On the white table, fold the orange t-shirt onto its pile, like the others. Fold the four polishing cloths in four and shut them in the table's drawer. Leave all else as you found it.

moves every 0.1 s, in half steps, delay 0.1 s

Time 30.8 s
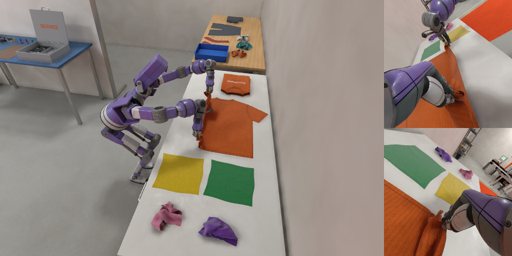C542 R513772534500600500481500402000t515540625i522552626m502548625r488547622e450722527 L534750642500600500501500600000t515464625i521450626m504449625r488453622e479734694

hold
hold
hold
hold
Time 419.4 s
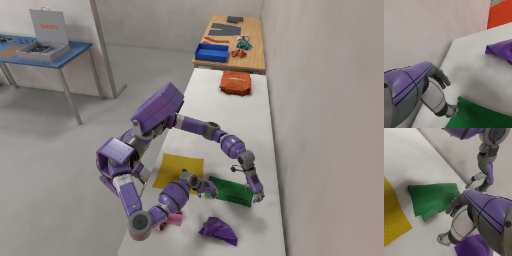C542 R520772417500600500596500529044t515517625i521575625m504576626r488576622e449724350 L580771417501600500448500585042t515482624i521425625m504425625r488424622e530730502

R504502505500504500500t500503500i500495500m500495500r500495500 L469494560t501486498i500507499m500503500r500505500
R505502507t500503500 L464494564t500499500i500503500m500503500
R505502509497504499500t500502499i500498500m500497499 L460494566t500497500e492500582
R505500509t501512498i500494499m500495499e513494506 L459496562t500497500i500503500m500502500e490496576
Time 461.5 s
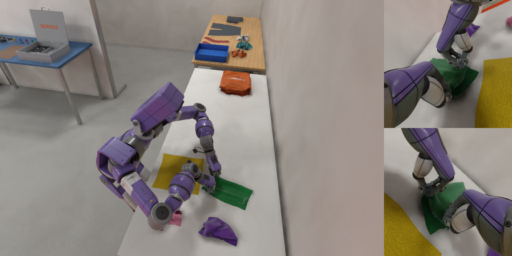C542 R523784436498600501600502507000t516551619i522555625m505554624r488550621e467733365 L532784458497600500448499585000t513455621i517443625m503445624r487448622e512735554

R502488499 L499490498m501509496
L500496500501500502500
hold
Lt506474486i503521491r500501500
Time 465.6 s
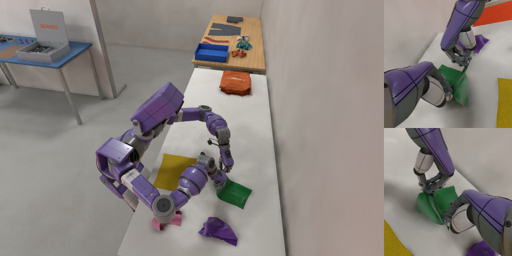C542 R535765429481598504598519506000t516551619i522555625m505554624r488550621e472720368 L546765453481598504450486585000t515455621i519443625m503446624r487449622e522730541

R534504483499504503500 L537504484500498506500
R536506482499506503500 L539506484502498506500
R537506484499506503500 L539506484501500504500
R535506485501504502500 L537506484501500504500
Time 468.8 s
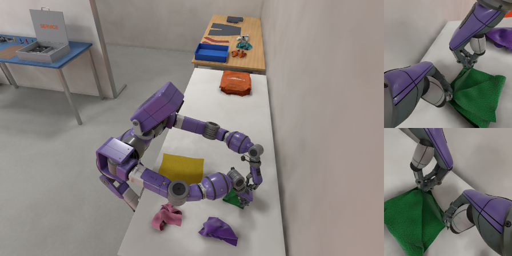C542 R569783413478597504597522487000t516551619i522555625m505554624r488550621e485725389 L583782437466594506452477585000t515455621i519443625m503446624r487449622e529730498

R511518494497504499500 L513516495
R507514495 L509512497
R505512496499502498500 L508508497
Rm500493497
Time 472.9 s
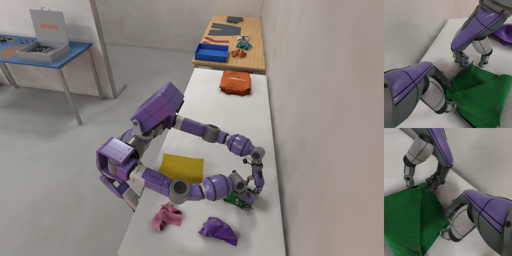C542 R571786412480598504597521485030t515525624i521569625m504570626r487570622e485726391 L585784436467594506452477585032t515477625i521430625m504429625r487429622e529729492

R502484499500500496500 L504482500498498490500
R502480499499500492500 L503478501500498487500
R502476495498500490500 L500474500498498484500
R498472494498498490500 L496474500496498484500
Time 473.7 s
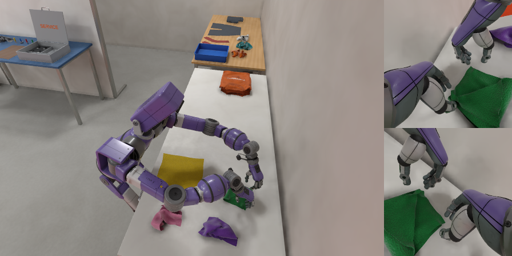C542 R568776409492600501599508487030t515525624i521569625m504570626r487570622e479723378 L583774438487599502444490582032t515477625i521430625m504429625r487429622e529732513

R459474475498494490500 L460480523498494490500
R459476475499496492500 L460484523499496492500
R467482480500496494500 L466488517500496494500
R476488486500498496500 L475494513500498496500e495492532
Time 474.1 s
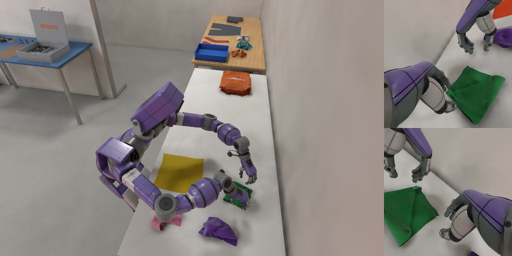C542 R560771404499600500600501491030t515525624i521569625m504570626r487570622e471722367 L575771442494600501440495580032t515477625i521430625m504429625r487429622e527733525

R486496492499498498500 L488496507e496494518
L496498501500500500500
hold
hold
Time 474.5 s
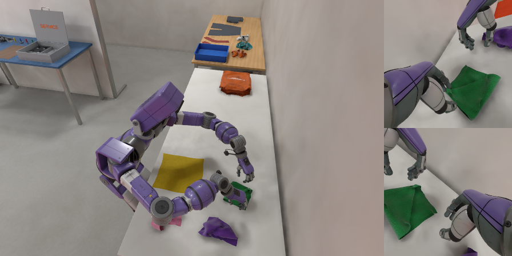C542 R558770403500600500600500492030t515525624i521569625m504570626r487570622e469722365 L573770443495600501440496580032t515477625i521430625m504429625r487429622e526732527

R491498499 L494502502497502499500t500499500i500501500m500501500r500501500
R482498498500498500500 L486506503t500495499
R471498498500496500500 L477510506497504497500t500499500
R462498495500494500500 L470512507496506495500t500495499i500501500
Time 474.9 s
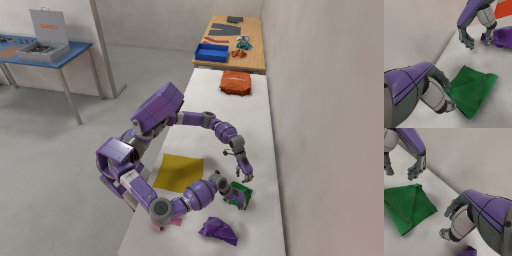C542 R555770403500600500600500493030t515525624i521569625m504570626r487570622e467722362 L571771444496600500441498581029t515474624i521430625m504430625r487430622e525733530

R453496494501492502500 L467516508493508494500t500502500
R445496497501492502500 L462518507493508494500
R444496499500492500500 L466520506493508494500
R445498501500490500500 L472520504493508494500
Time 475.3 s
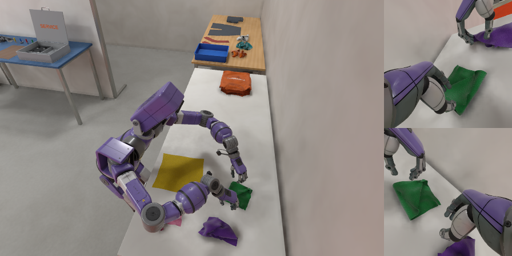C542 R544769402500600500600500499030t515525624i521569625m504570626r487570622e459721356 L564775445501600495446505584030t515475624i521431625m504430625r487430622e522736537

R445498501501490502500 L480522503493510494500
R446500505501492502500 L486520503493508494500
R445500507501490502500 L492522503494506496500
R446500509501488502500 L498522501497504497500
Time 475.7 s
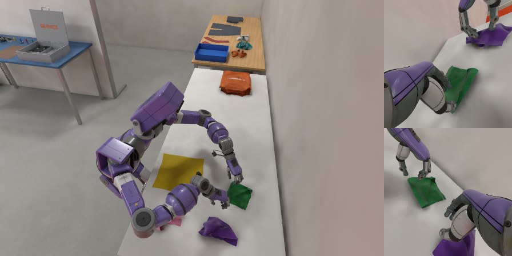C542 R532769403500600500600500506030t515525624i521569625m504570626r487570622e451721351 L561780446505599490451511587030t515476624i521431625m504430625r487430622e519738541

R447500511500488500500 L500524500497502497500
R447500511500488500500 L499524498
R450500510501488502500 L499522498497500499500
R458500507501490502500 L499520496497500499500
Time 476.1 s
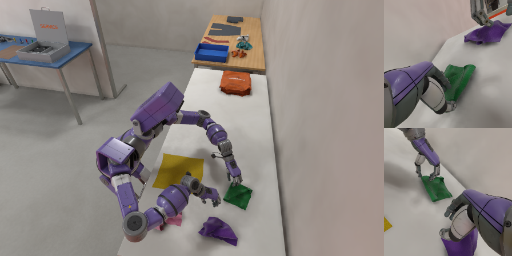C542 R521769405500600500599500515030t515525624i521569625m504570626r487570622e443721347 L560784445506599488452513587030t515476624i521431625m504430625r487430622e518741541

R468500505500492500500 L501516497497498499500
R478500504500494500500 L502510499
R488500502
L500502500
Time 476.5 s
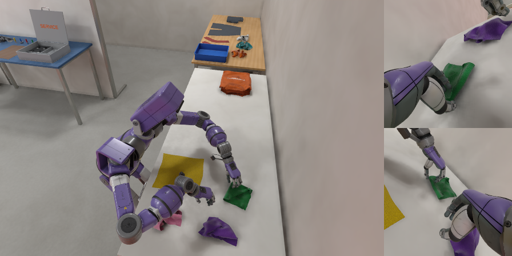C542 R516769406500600500598500519030t515525624i521569625m504570626r487570622e440721346 L561787445507599487451515586030t515476624i521431625m504430625r487430622e517742541

hold
hold
L502500499t500498500i500502500m500502500r500503500
L503500497t500496500i500504500m500504500r500505500
L502500495r500505500
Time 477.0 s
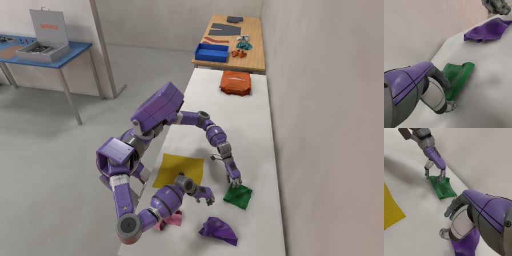C542 R516769406500600500598500519030t515525624i521569625m504570626r487570622e440721346 L561787445507599487451515586028t515475624i521432625m504431625r487431622e517742541

L500500496t500497500i500504500m500504500r500505500
L500500496t500497500i500504500m500504500r500505500
L502500495t500497500i500504500m500504500r500505500
L503500497t500497500i500504500m500504500r500506500
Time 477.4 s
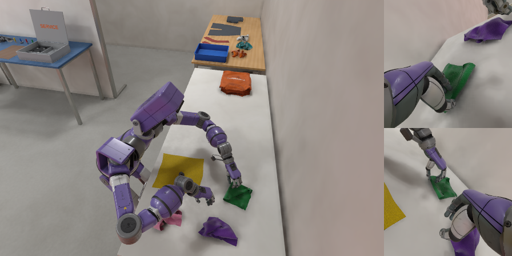C542 R516769406500600500598500519030t515525624i521569625m504570626r487570622e440721346 L561787444507599487451515586019t515471624i521437625m504436625r487438622e518742540

L503500497t500497500i500504500m500504500r500506500
Lt500497500i500504500m500504500r500506500
Lt500497500i500504500m500504500r500506500
Lt500496500i500505500m500504500r500506500
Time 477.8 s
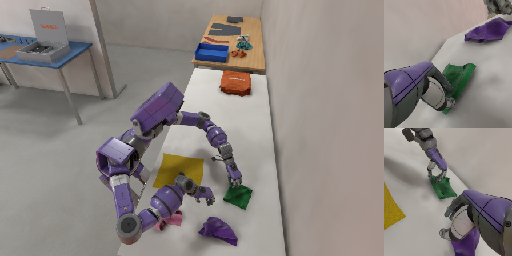C542 R516769406500600500598500519030t515525624i521569625m504570626r487570622e440721346 L562787443507599487452515586011t515467624i521442625m504441625r487445622e518742539

Lt500496500i500505500m500504500r500506500
Lt500496500i500505500m500504500r500506500
Lt500496500i500505500m500505500
Lt500496500i500505499m500505500
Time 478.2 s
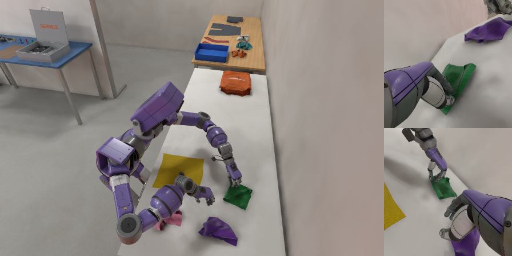C542 R516769406500600500598500519030t515525624i521569625m504570626r487570622e440721346 L562787443507599487452515586002t515463624i521447626m504446625r487452622e518742539

Lt499496500i500506499m500505500
Lt499494500m500505500
Lt500493500m500505500
Lt501489497i499506498m500504498
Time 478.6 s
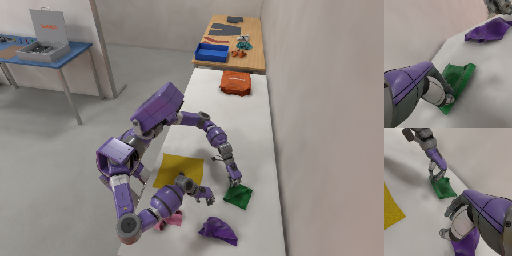C542 R516769406500600500598500519030t515525624i521569625m504570626r487570622e440721346 L562787443507599487451515586000t515463626i521449626m504449626r487453622e518742539

Lt502475489i498515493m501509495
Lt504463481i497523489m502513493
Lt505461479i498524488m502513493
L501496497
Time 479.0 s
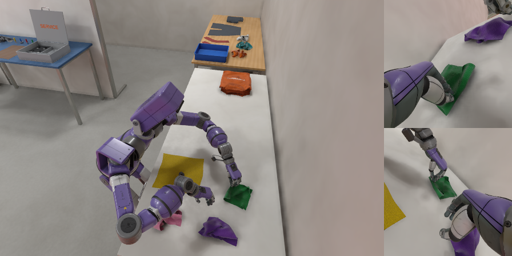C542 R516769406500600500598500519030t515525624i521569625m504570626r487570622e440721346 L562787443507599487451515586000t515460625i520449626m503454625r487454622e518742539

L500494496500502500500
L502488495503502501500
L502484493505502502500e513484489
L504480492505504502500
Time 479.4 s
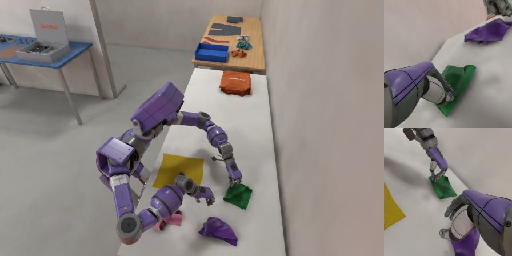C542 R516769406500600500598500519030t515525624i521569625m504570626r487570622e440721346 L562785443506599488452513587000t516459625i522449626m503455624r487454622e519741538

L504480492505504502500
L502482493505502502500
L502482493505502502500
L502488495
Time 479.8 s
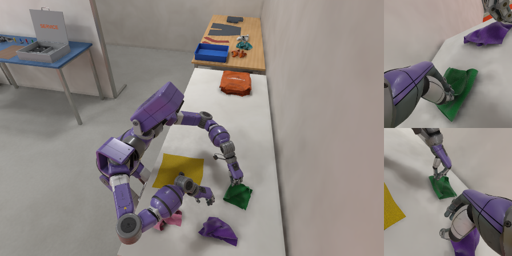C542 R516769406500600500598500519030t515525624i521569625m504570626r487570622e440721346 L562781441504600492454509588000t516459625i522449626m503455624r487454622e521738535

L502492495503502501500
hold
L500498500500500500500
hold
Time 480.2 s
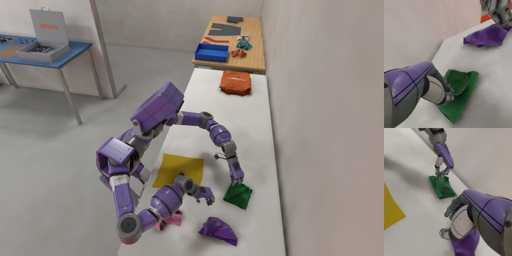C542 R516769406500600500598500519030t515525624i521569625m504570626r487570622e440721346 L563780440503600494455507589000t516459625i522449626m503455624r487454622e522738534

L500500500
L499500498
L502496495503500501500
L503492490
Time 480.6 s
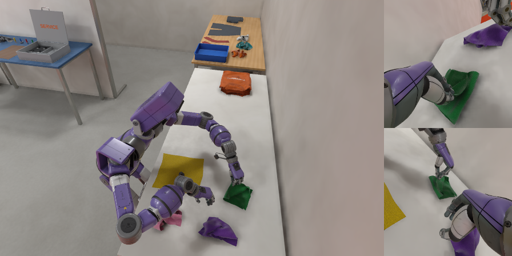C542 R516769406500600500598500519030t515525624i521569625m504570626r487570622e440721346 L563779440503600494455507589000t516459625i522449626m503455624r487454622e522738533

L506488483505502502500
L509486478506502504500
L509484473508502504500
L509484471508502504500
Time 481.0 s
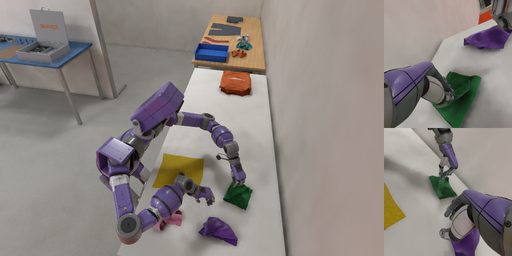C542 R516769406500600500598500519030t515525624i521569625m504570626r487570622e440721346 L564777436501600498456502590000t516459625i522449626m503455624r487454622e525736527

L510486469510502503500
L512490468510502503500
L512494468508502504500
L510498469508502505500
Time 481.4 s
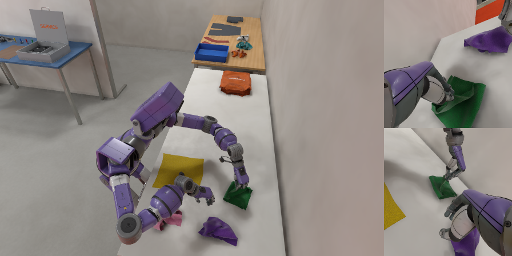C542 R516769406500600500598500519030t515525624i521569625m504570626r487570622e440721346 L566774429498600505457495590000t516458625i522449626m503455624r487454622e528734516

L510502469510500505500
L512506468510500503500
L512512468508500504500
L512512468508500504500
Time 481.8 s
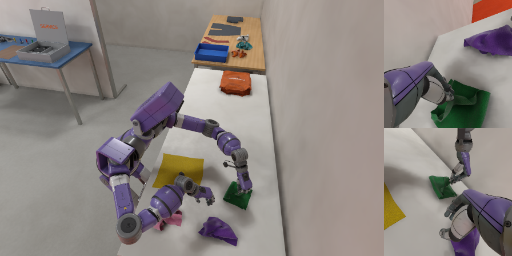C542 R516769406500600500598500519030t515525624i521569625m504570626r487570622e440721346 L569776423494599511458487590000t516458625i522449626m503455624r487454622e529732505

L512514470510500503500
L510518471510500505500
L510518471508498504500
L509518473508498504500
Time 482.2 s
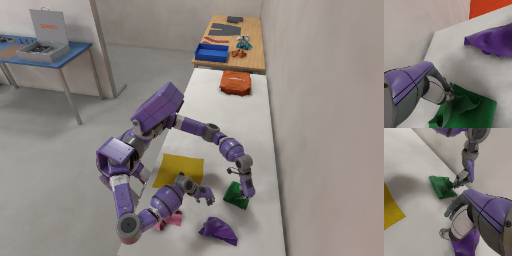C542 R516769406500600500598500519030t515525624i521569625m504570626r487570622e440721346 L571779416491598518458480589000t516458624i522449626m503455624r487454622e528731493

L508520476508498504500
L508522476508496504500
L507522478507496502500
L505522483507498502500
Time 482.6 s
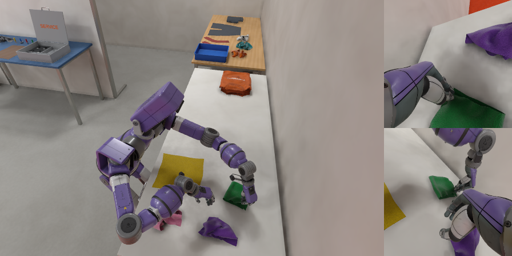C542 R516769406500600500598500519030t515525624i521569625m504570626r487570622e440721346 L572783412487596523457474586000t516458624i522449626m503455624r487454622e525729481

L504518488
L503512490503498501500
L500504496502498499500
hold
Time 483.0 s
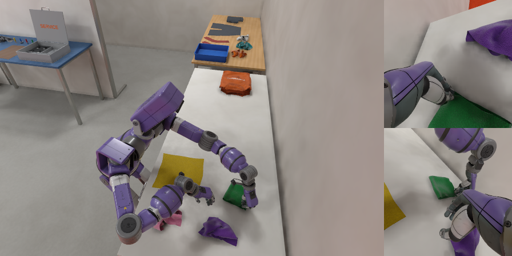C542 R516769406500600500598500519030t515525624i521569625m504570626r487570622e440721346 L573786410486596526456471585000t516458624i522449626m503455624r487454622e523728475

L501500502
hold
hold
hold
L500500500495500498500t504466481m502507495r500499500
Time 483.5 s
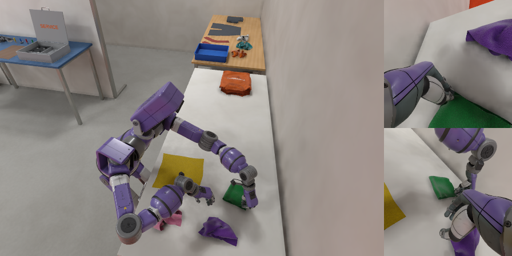C542 R516769406500600500598500519030t515525624i521569625m504570626r487570622e440721346 L573786410487596526456471585000t516458624i522449626m503455624r487454622e523728476

L501500502490500495500t502479489i498512494m501498498r499493500
L501500502487500494500t500503498i499493499m500484502r499482501
L501500502487500494500t499519500i499483500m500477502r499480500
L499500503487500494500t500523501i500480499m501478501r500486500
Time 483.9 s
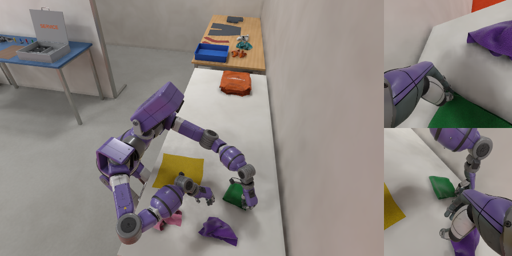C542 R516769406500600500598500519030t515525624i521569625m504570626r487570622e440721346 L573786410491598518455480587003t515461623i521443625m503442625r486439623e525732483

L499502503489500493500t500520501i500483499m501485500r501491499
L501500502492500496500t500508501i500493500m501494500r501494499
Lt500501500
hold
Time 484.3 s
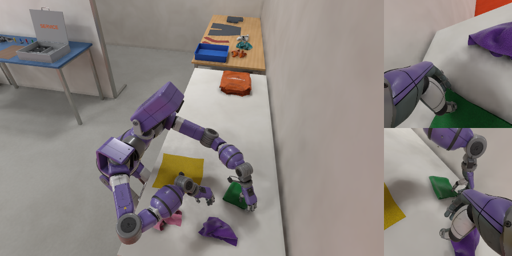C542 R516769406500600500598500519030t515525624i521569625m504570626r487570622e440721346 L573786410493599512455486588036t515479625i521427625m504428625r487429621e526734488

Li500501500
Lt500499500
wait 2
L503500490497500499500
L506498481495498498500
L507496474494496496500
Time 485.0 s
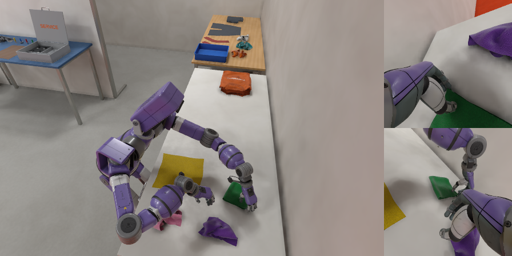C542 R516769406500600500598500519030t515525624i521569625m504570626r487570622e440721346 L574786409494599511455487588034t515478624i521428625m504429625r487428621e526734486

L507492474492494495500
L501478487490496495500e505494513
L496464501490498495500e511492536
L492454512492500495500
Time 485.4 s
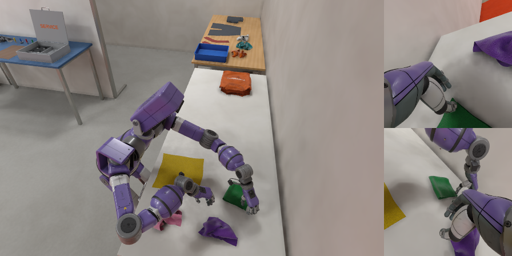C542 R516769406500600500598500519030t515525624i521569625m504570626r487570622e440721346 L575783405497600505451494587034t515478624i521428625m504429625r487428621e527733488

L487452516492500495500
R500500500 L484460521
L483476523
L482482526501502502500
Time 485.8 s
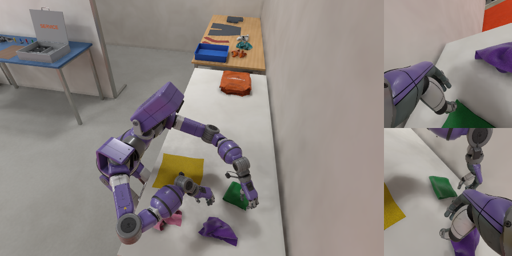C542 R516769406500600500598500519030t515525624i521569625m504570626r487570622e440721346 L572774408501600500451500587034t515478624i521428625m504429625r487428621e529732497

L479484531
L476486539500502500500
L474490546500502500500
L474492550501502502500
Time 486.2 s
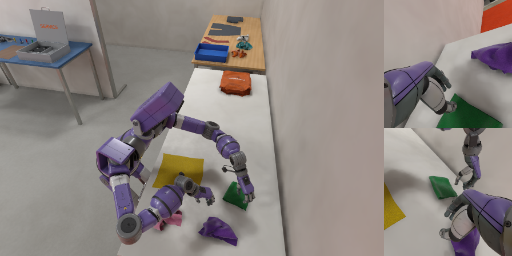C542 R516769406500600500598500519030t515525624i521569625m504570626r487570622e440721346 L567771415501600500452500588034t515478624i521428625m504429625r487428621e529733507

L471492553501502502500
L472494551
L474496546500502500500e494494553
L480498537
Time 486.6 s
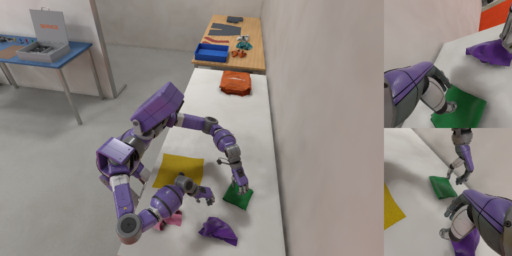C542 R516769406500600500598500519030t515525624i521569625m504570626r487570622e440721346 L561769426500600500453500588034t515478624i521428625m504429625r487428621e528733520

L484500527501502502500
L492500514
L497500503
L500500500
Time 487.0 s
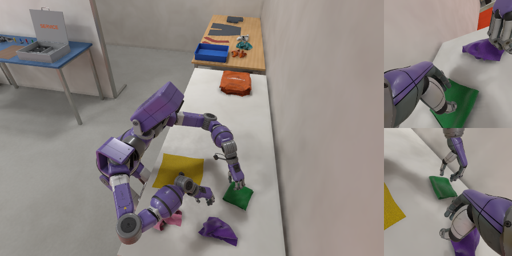C542 R516769406500600500598500519030t515525624i521569625m504570626r487570622e440721346 L558769431500600500454500589034t515478624i521428625m504429625r487428621e527732524

hold
hold
B494499501
B483498503
B470497504
